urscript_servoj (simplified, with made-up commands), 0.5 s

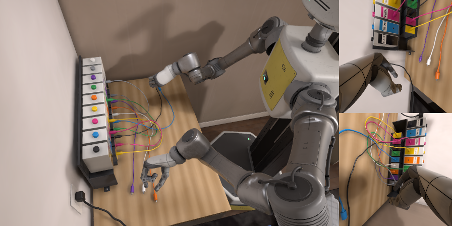R joints 29 18 -37 120 -6 -89 -19, 638 -131 156, 55 -50 -67, 64 77 -5, 12, tips 15 31 134, 17 70 135, 7 47 80, -11 44 71. L joints 88 81 -119 128 17 -69 68, 606 418 175, 17 64 -75, -97 26 0, 12, tips 15 -31 134, 16 -70 136, 6 -47 80, -11 -43 71. Torso joints 645. Base. Camera 568 691 966, -2 -61 -79, -100 -3 4
right: servoj([0.5071, 0.3127, -0.6509, 2.0932, -0.1014, -1.5481, -0.3353])
right: rq_move(226)
right: set_thumb([0.015, 0.031, 0.134])
right: set_index([0.017, 0.070, 0.135])
right: set_middle([0.007, 0.047, 0.080])
right: set_ring([-0.011, 0.044, 0.071])
left: servoj([1.5297, 1.4175, -2.0702, 2.2345, 0.2999, -1.2028, 1.1798])
left: rq_move(227)
left: set_thumb([0.015, -0.031, 0.134])
left: set_index([0.016, -0.070, 0.136])
left: set_middle([0.006, -0.047, 0.080])
left: set_ring([-0.011, -0.043, 0.071])
set_torso([0.645])
set_base([0.000, 0.000, 0.0000])

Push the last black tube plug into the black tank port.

right: servoj([0.3406, 0.3025, -0.5734, 2.0445, -0.2802, -1.5312, -0.1394])
right: set_thumb([0.015, 0.030, 0.134])
right: set_index([0.016, 0.071, 0.136])
left: set_thumb([0.016, -0.031, 0.134])
left: set_index([0.016, -0.069, 0.136])
